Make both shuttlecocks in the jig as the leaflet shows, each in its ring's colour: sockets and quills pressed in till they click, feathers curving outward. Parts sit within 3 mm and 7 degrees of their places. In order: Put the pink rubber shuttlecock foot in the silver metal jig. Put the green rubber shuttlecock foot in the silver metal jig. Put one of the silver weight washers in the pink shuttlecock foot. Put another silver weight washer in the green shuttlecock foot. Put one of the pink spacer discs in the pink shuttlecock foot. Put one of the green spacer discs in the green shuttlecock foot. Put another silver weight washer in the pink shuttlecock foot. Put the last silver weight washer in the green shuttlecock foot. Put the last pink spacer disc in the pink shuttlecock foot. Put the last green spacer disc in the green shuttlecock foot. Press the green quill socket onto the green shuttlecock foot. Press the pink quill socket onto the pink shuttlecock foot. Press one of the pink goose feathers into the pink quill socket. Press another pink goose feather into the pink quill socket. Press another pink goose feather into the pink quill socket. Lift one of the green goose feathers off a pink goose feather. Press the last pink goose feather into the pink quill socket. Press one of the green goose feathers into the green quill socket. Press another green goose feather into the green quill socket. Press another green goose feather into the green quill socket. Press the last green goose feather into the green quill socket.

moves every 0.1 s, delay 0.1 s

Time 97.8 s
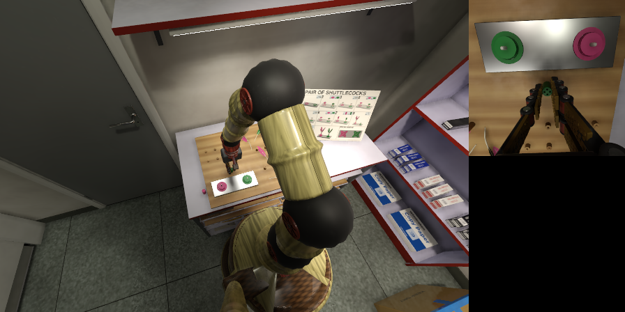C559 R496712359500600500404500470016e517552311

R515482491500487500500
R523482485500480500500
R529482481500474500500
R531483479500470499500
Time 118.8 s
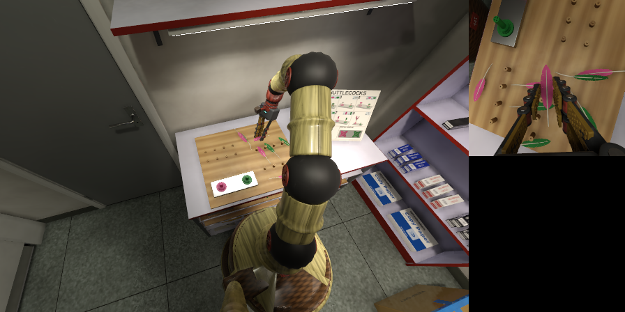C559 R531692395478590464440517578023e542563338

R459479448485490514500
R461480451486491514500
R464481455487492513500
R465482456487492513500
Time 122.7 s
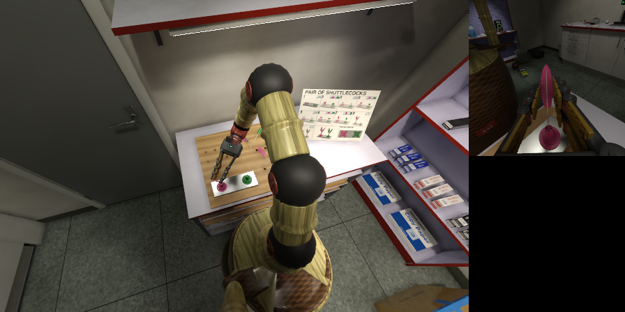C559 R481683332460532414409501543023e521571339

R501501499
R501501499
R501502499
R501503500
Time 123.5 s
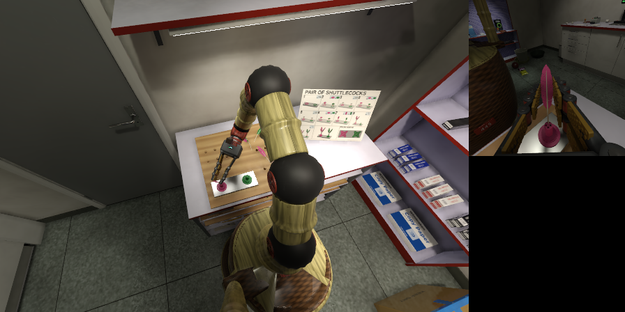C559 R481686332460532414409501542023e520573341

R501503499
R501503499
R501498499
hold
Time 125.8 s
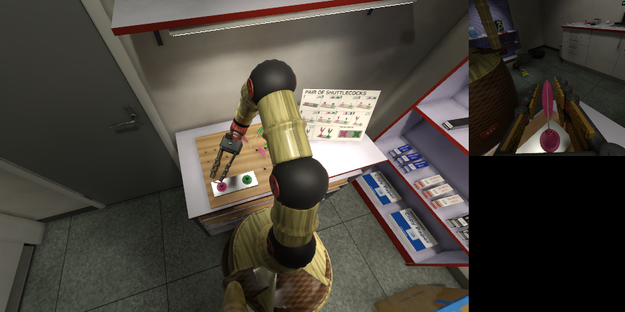C559 R482675333461534415410503543029e523563334

R523501522502510470500
R529511528504513463500
R532516530506516461500
R532518529507518461500
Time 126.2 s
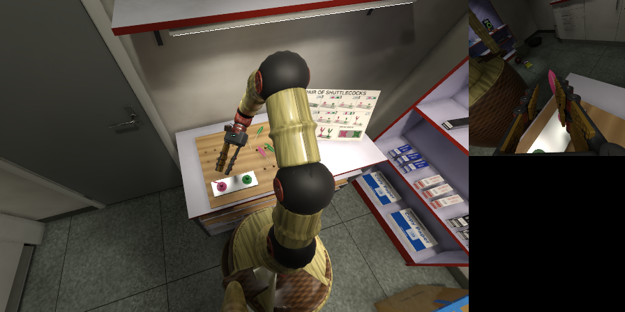C559 R491676342467553422426537556032e526558331

R531518529508520463500
R529516528509520467500
R528515526510520471500
R528516526512522473500
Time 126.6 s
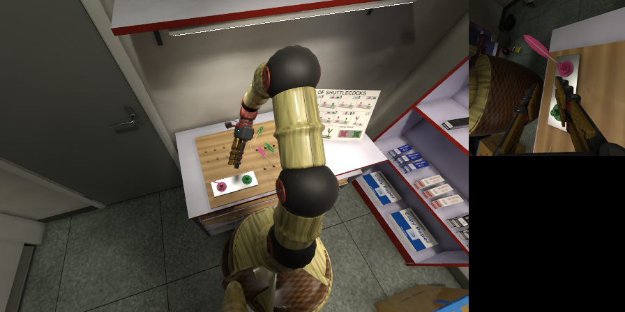C559 R503684354478574436469557576032e529555328

R530517528513525473500
R533518531515528473500
R535519534517530474500
R535519535519532477500
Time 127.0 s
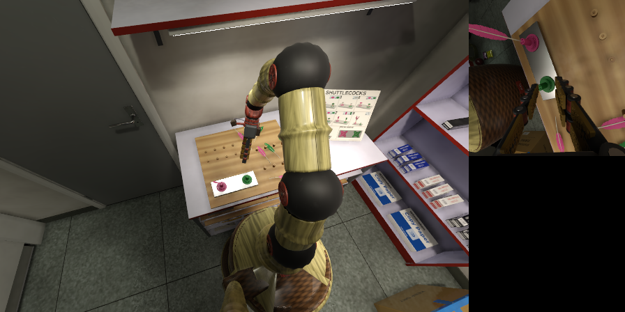C559 R516692366489590457520545587032e532552325

R534519534520533480500
R534520533521534483500
R534520532522533487500
R530520529520528491500
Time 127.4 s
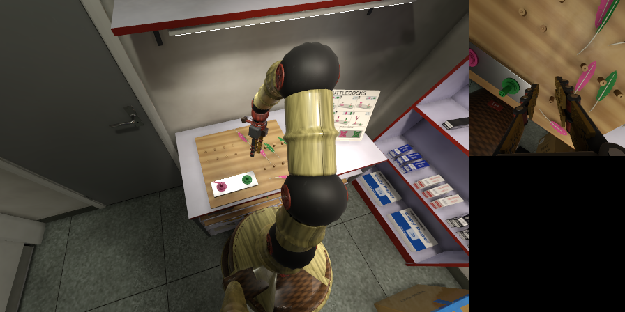C559 R530700381500599485567511573032e535552323

R525522523516523493500
R517522516511515496500
R509520509507508498500
R504514502504503499500
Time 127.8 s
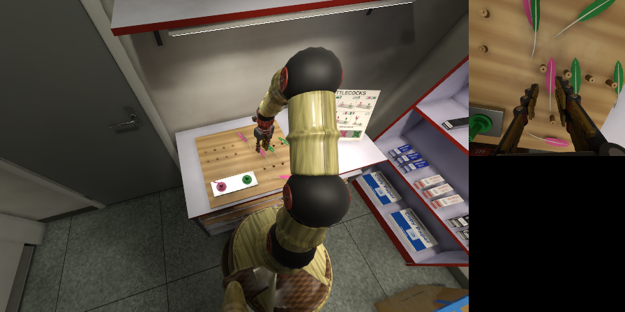C559 R539709390506600502585494552032e536556326

R501508499502501499500
R500502499
R500500499
hold
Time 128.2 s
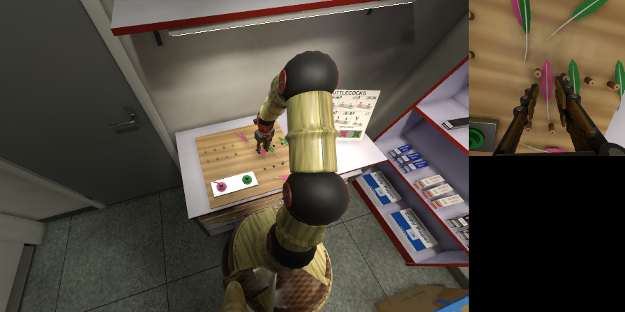C559 R540712390507600505586492550032e536557327

hold
hold
hold
R499499498
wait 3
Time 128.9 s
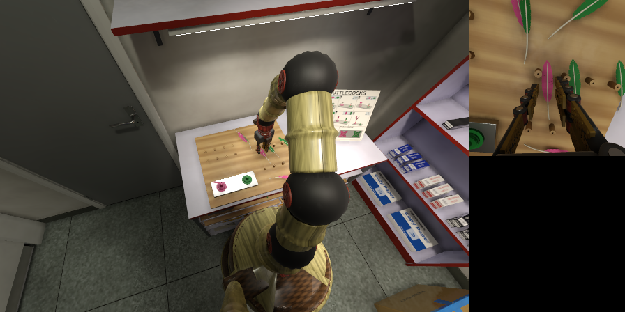C559 R539713390507600505586492550032e536557327

R499501501
R499504503
R499507503499501500500
R499508502
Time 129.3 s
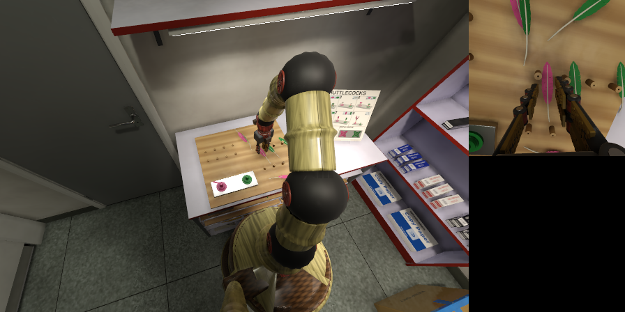C559 R539715391507600504586492550032e536559329

R500506500
R500503499
hold
hold
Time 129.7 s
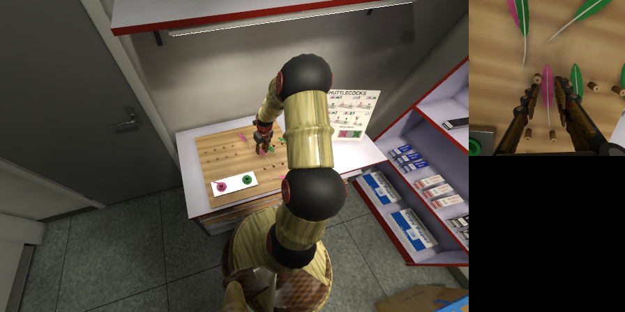C559 R539717391507600504587492549032e536560330

hold
R500499500500500500486
hold
hold
hold
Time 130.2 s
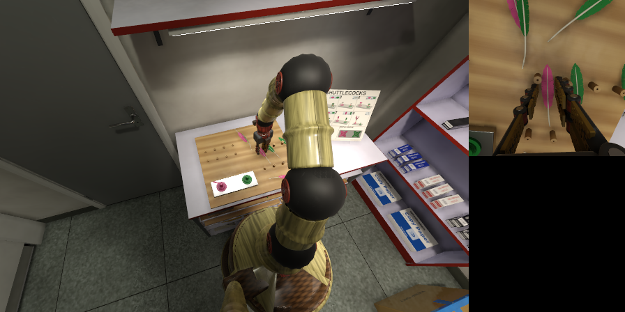C559 R539717391507600504587492549027e536561331

hold
hold
hold
R500499498500500500493
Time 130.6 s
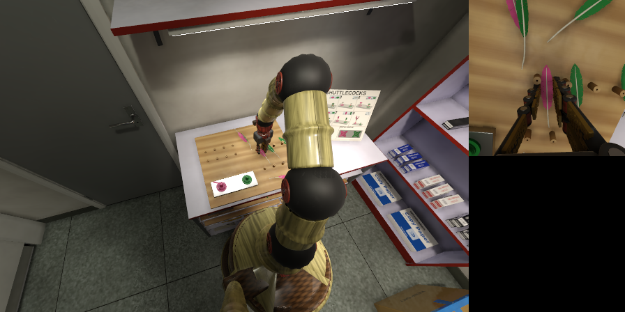C559 R539717391507600504587492549022e536561330

R500497498500500500504
R500495498
R500491499
R500485499
R499482499
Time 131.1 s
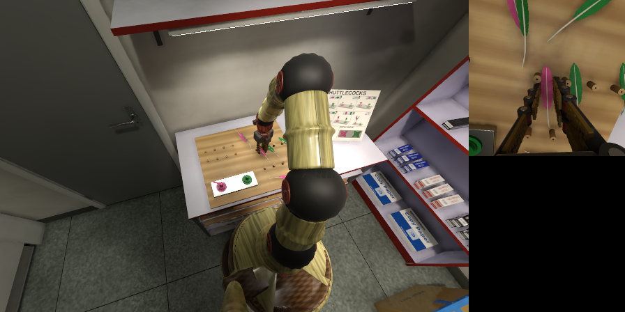C559 R539714391507600504587492549022e536559329

R500484499
R500489499
hold
hold
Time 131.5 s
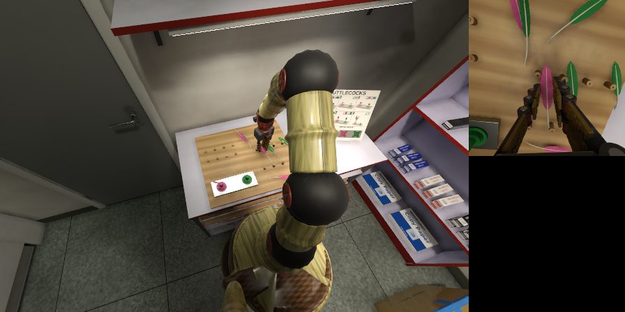C559 R539710391507600504587492549022e536556327

hold
hold
R499493498500499500500
R496487495498498502500
R488479487493495506500
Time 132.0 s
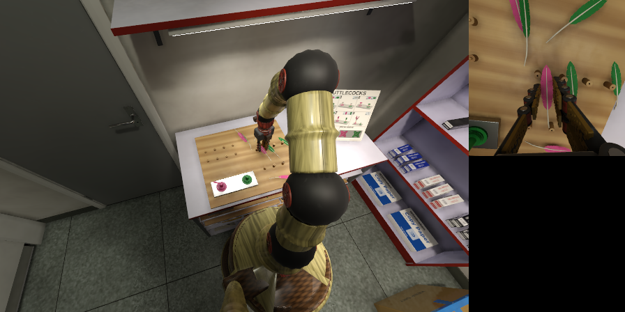C559 R539709391507600503586492550022e536555325

R479474478487491512500
R469472469483487519500
R461473463482484527500
R457473459486484533500
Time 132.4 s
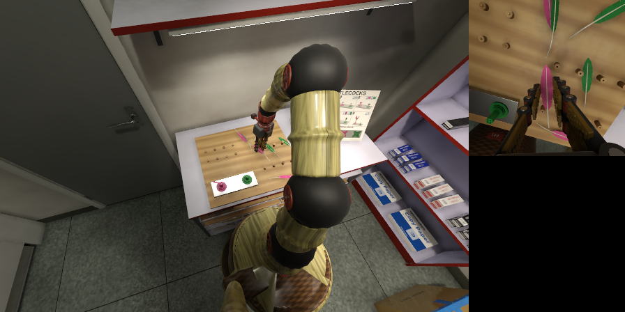C559 R529699382489598486577517561022e538551323

R456472459491485537500
R456471459499488540500
R457472460505492540500
R460473463511496537500
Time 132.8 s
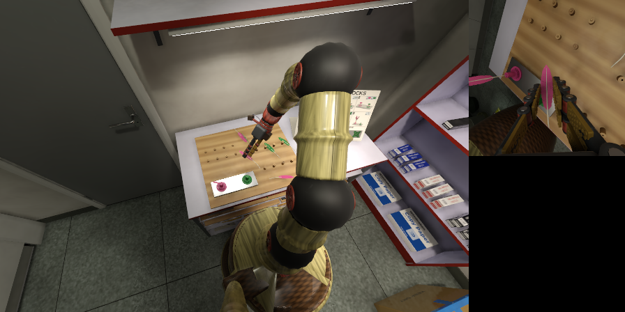C559 R511688365448581473545553571022e543550318

R464475466516499532500
R464476467522503529500
R463475466526506526500
R463475466530510522500
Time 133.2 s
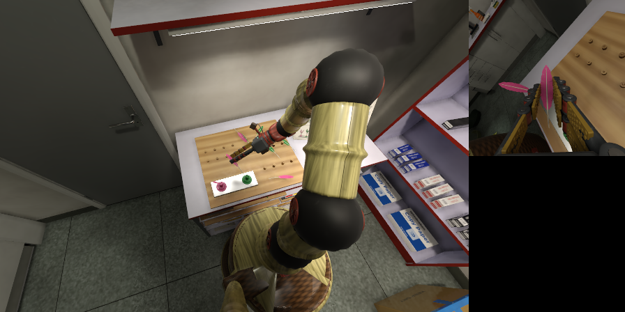C559 R496678352418556490522548585022e545548307

R464477467532512518500
R470485471530512512500
R477494478525511508500
R487505486516508504500
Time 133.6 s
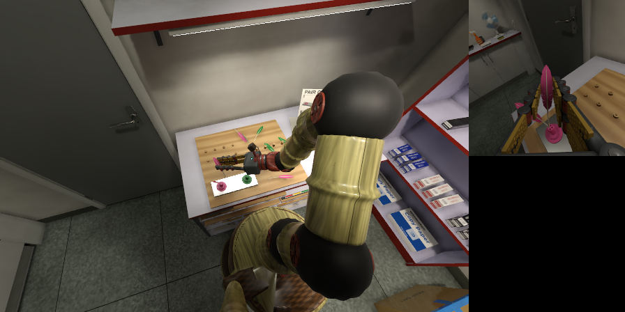C559 R483671341409535523529514595022e542548293

R494515492509505502500
R498519497
R500518498
R501512498
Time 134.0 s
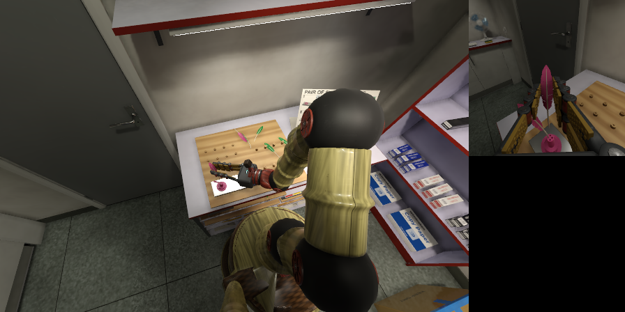C559 R479677339410528532535504594022e541556298

R502507498
R501503499
hold
hold
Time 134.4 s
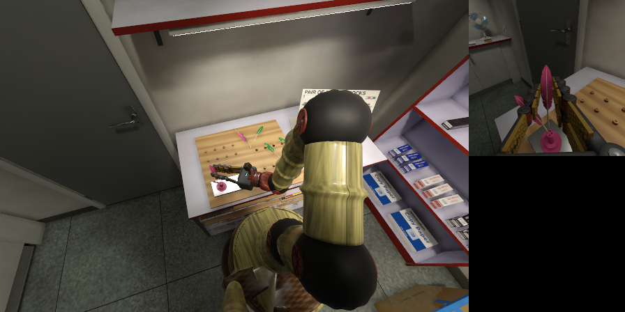C559 R479680338410529532535504594022e541557300

hold
hold
hold
R502498499
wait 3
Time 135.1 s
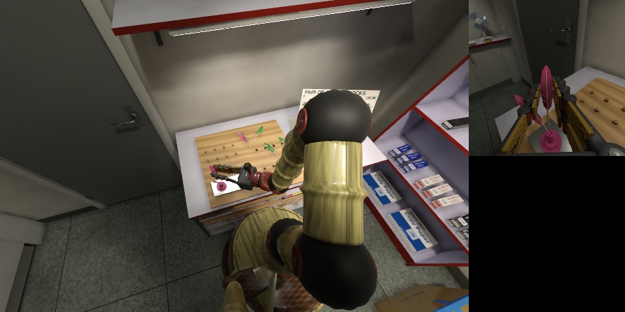C559 R480680338410529532535504594022e541557300

R501500499
R501501499
R501502499
R501501500500501500500
R502502500
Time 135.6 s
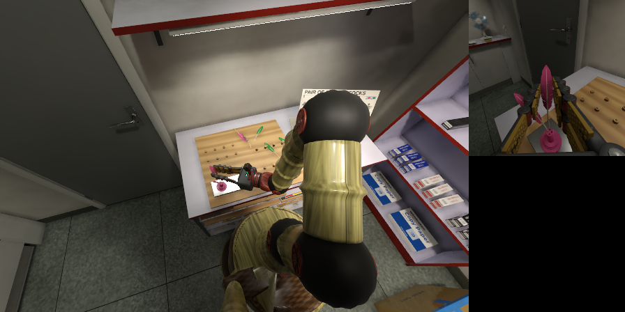C559 R480681338410529533535504593022e541558301

R501502499e500503501
R501503499e500505501
R501502499
R501501499
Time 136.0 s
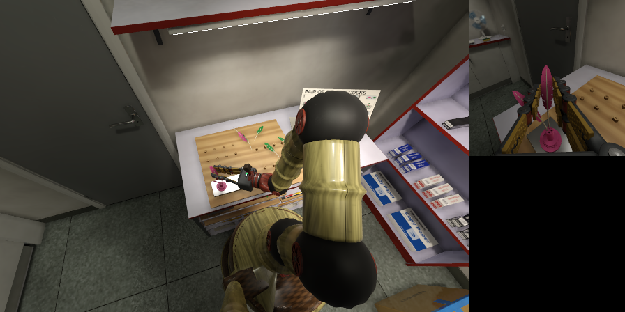C559 R480682338410529533536504593022e541559301

R501500499
R501501500
R501501500
R501502499
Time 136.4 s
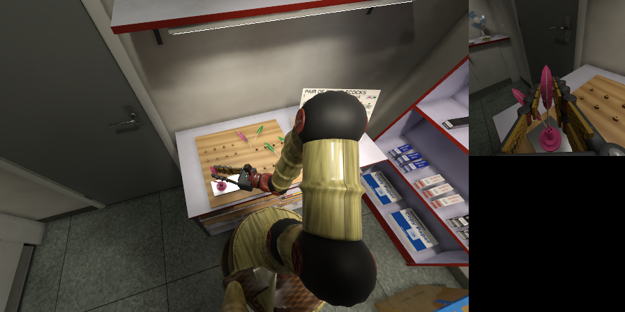C559 R480683338410529533536504593022e541559302

R500502499
R500503499
R501503499
R501503499
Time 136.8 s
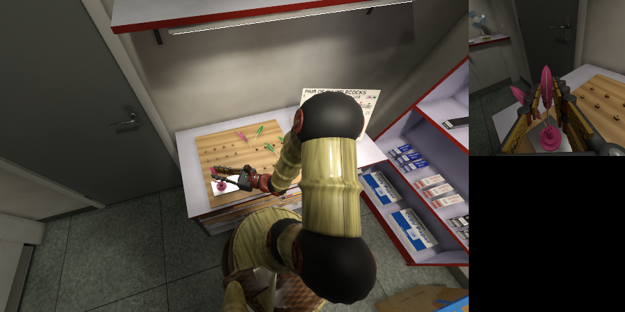C559 R480684338410529533536504593022e541561303

R501503500
R501503500
R501503500
R501503499
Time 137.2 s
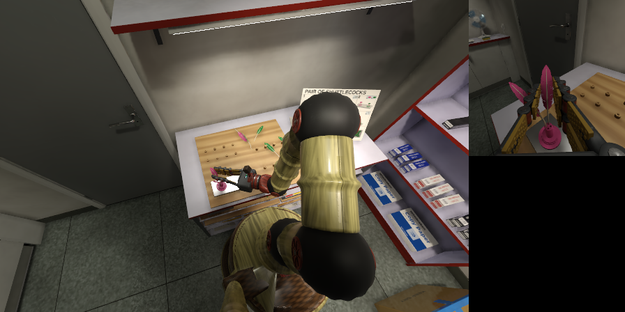C559 R480686339410529533536504593022e541563305

R501498499
hold
hold
hold
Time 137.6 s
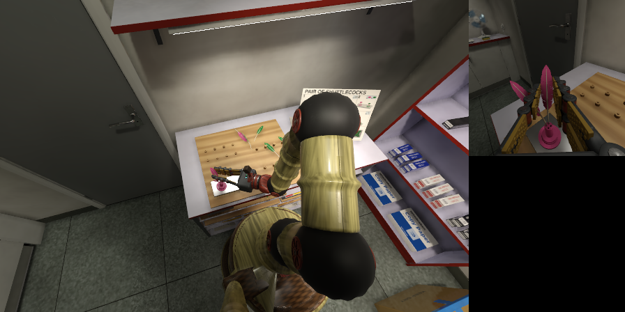C559 R480686338410529533536504593022e541562305

hold
hold
R500499499
R500500499500500500510
R501500499500500500506
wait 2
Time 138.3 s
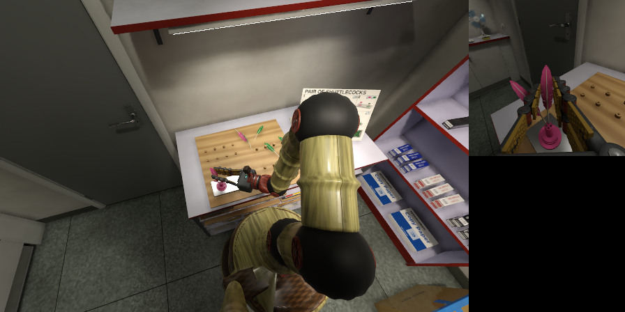C559 R480686338410529533536504593022e541563305

hold
hold
hold
R500493499
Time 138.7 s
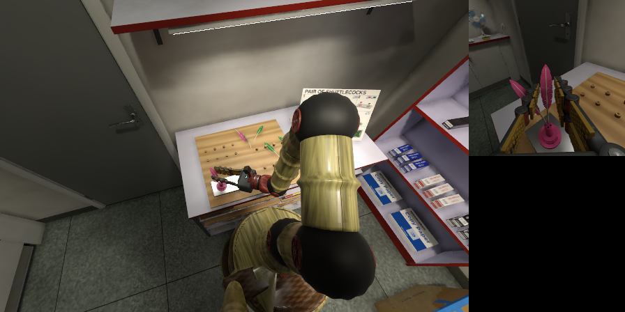C559 R480686338410529533536504593028e541563305

R500486499
R501476499
R502469499501499500503
R505468500503497498500
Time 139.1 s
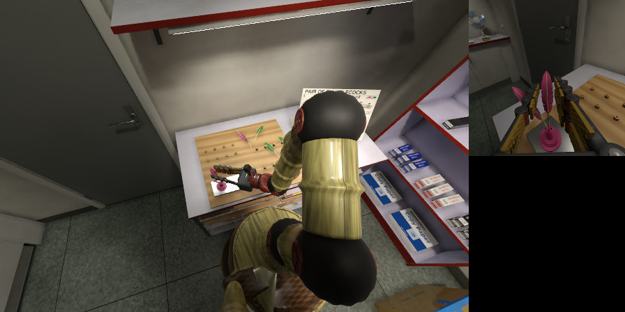C559 R480680338410529533536504593028e541555297

R509474501506494496500
R519487502513487490500
R531500504519480485500
R540509506525475482500
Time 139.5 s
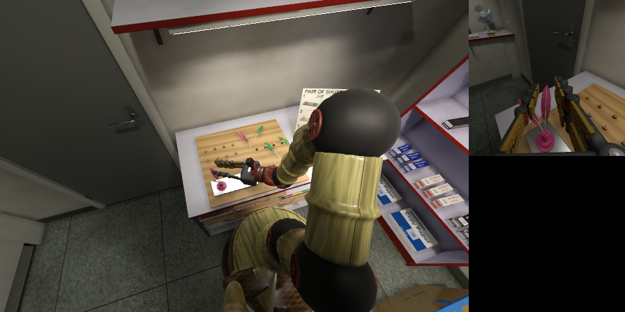C559 R485672339410535526524488596031e544549290

R543514506527472481500
R544516505528470481500
R543515504528468481500
R542515504527468482500
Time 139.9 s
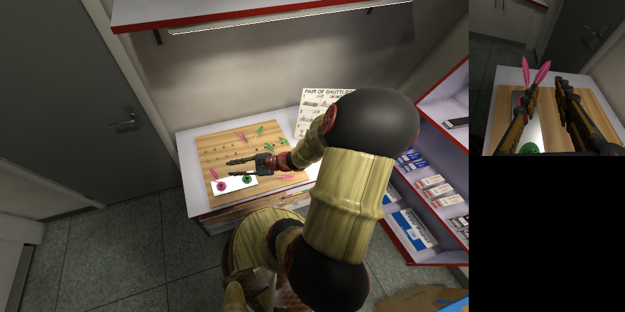C559 R502678341414551508479453586031e548549291

R540514504526468483500
R539514504525468485500
R538514504524468486500
R536513504521469488500
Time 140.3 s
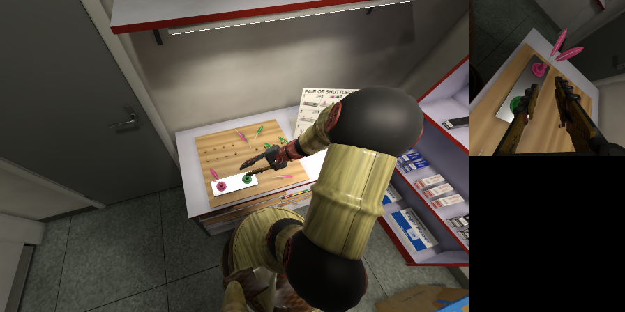C559 R518684343427568494437437546031e549550292

R535512504520469488500
R537513504521467488500
R540514504522464487500
R541514504521462487500
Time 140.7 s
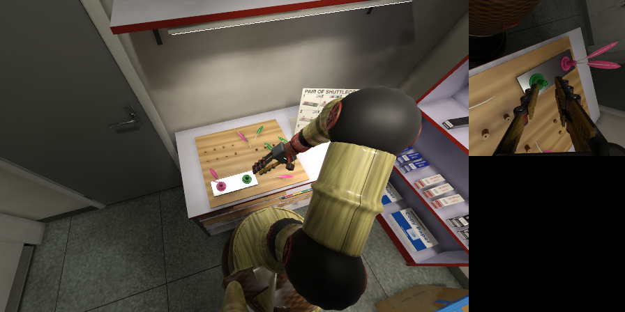C559 R533689345444582488418443494031e550551292

R540514505520461488500
R540514506519460488500
R541514505518459487500
R541514505517458487500
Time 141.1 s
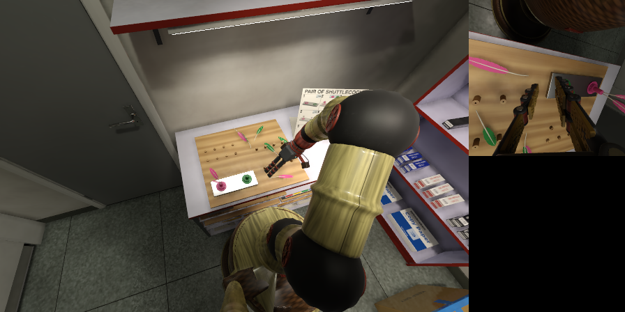C559 R550695347465593487430465438031e550552292

R541514505515457487500
R540514505514458488500
R538514505512460488500
R532516504510465489500
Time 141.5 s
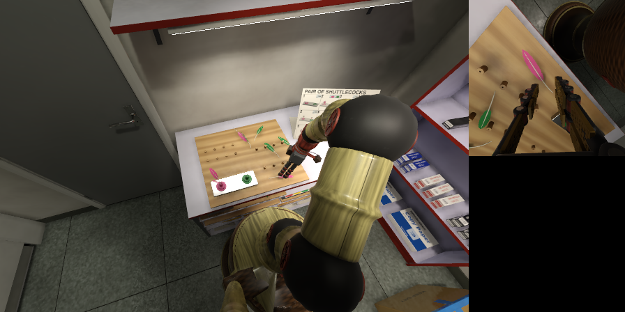C559 R566701350487599493474490404031e550554291

R524518503507472491500
R515518502505482494500
R509518500503490496500
R504514499
